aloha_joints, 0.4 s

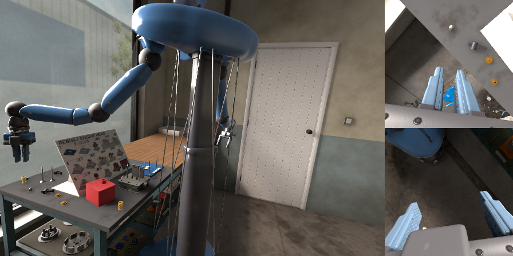R joints 56 27 58 9 -107 -157, 348 -552 121, -9 40 -91, 98 21 0, 94. L joints 78 34 62 0 -96 90, 192 757 188, 0 0 -100, -20 -98 0, 19. Torso joints 831. Base. Camera -866 498 527, 85 -50 -17, -50 -86 8
[1.366, 0.596, 1.080, -0.003, -1.678, 1.577, 0.21, 0.977, 0.479, 1.005, 0.159, -1.871, -2.741, 1.00, 0.831, 0.000, 0.000, 0.000]

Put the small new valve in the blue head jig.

[1.188, 0.563, 1.131, 0.001, -1.699, 1.469, 0.20, 0.978, 0.479, 1.005, 0.159, -1.871, -2.742, 1.00, 0.831, 0.000, 0.000, 0.000]
